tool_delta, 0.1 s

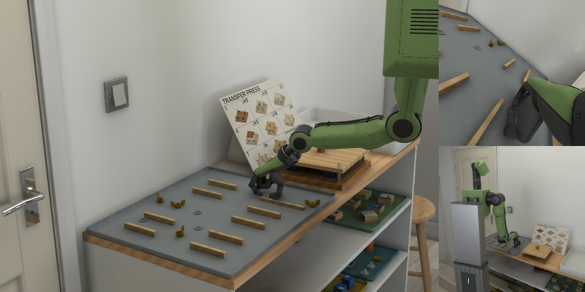R 122 766 1819, -1 100 0, -89 -1 46, 9, tips 17 29 107, 18 63 108, 7 43 67, -10 41 59. Base. Camera 766, -1 31 95, 100 2 0

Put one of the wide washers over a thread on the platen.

R500499498501500500491t500502499i500497499m500500501r500500501 B500500500
